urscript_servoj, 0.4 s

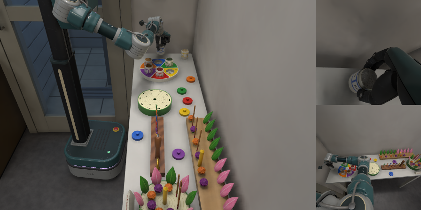R joints 61 1 -88 86 48 -54 22, 436 269 73, 0 0 -100, 39 92 0, 42, tips 15 17 124, 24 74 126, 6 74 125, -9 40 60, -21 39 54. Torso joints 748. Base. Camera 560 -1229 841, -7 76 -64, 99 10 2
servoj([1.0689, 0.0117, -1.5413, 1.4923, 0.8383, -0.9438, 0.3773])
rq_move(143)
set_thumb([0.015, 0.017, 0.124])
set_index([0.024, 0.074, 0.126])
set_middle([0.006, 0.074, 0.125])
set_ring([-0.009, 0.040, 0.060])
set_little([-0.021, 0.039, 0.054])
set_torso([0.748])
set_base([0.000, 0.000, 0.0000])

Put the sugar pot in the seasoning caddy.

servoj([1.0755, 0.0149, -1.5362, 1.5014, 0.8449, -0.9530, 0.3773])
rq_move(183)
set_thumb([0.016, 0.035, 0.121])
set_index([0.023, 0.065, 0.124])
set_middle([0.006, 0.065, 0.123])
set_ring([-0.010, 0.042, 0.056])
set_little([-0.021, 0.041, 0.052])
